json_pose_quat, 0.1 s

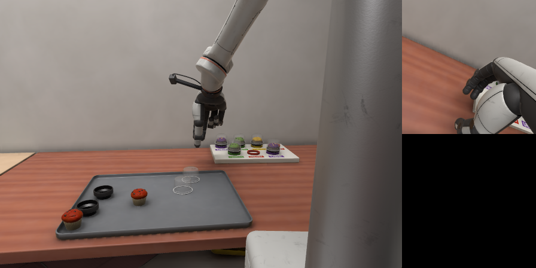R 718 280 915, 7 13 -99, 100 -4 7, 55, tips 21 28 177, 34 104 178, 9 104 178, -14 57 94, -30 55 84. Base. Camera -215 249 1143, 97 2 -22, 3 -100 0
{"arm": {"position": [0.718, 0.280, 0.915], "rotation": [0.021, -0.718, -0.692, -0.070], "gripper": 0.055, "thumb": [0.021, 0.028, 0.177], "index": [0.034, 0.104, 0.178], "middle": [0.009, 0.104, 0.178], "ring": [-0.014, 0.057, 0.094], "little": [-0.030, 0.055, 0.084]}, "base": [0.000, 0.000, 0.000]}

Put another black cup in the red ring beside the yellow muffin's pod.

{"arm": {"position": [0.680, 0.320, 0.911], "rotation": [0.028, -0.703, -0.708, -0.066], "gripper": 0.056, "ring": [-0.014, 0.058, 0.093]}}
